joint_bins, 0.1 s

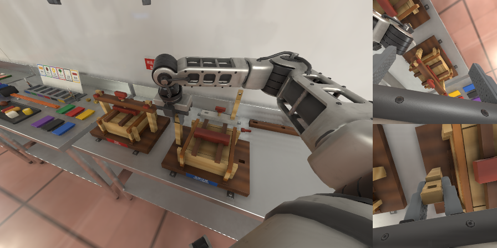R joints 90 37 -88 104 -103 98 111, 469 -165 171, 18 -19 -97, -71 -70 0, 22. L joints 152 -14 -136 42 -11 108 -138, 402 -38 504, 0 0 -100, 0 100 0, 110. Torso joints 408. Base. Head -25 42. Camera 116 -35 488, 67 -32 -67, -42 -91 0

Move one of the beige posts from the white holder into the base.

127 128 127 128 127 127 128 0 128 128 128 128 128 128 128 255 128 128 128 128 128 128
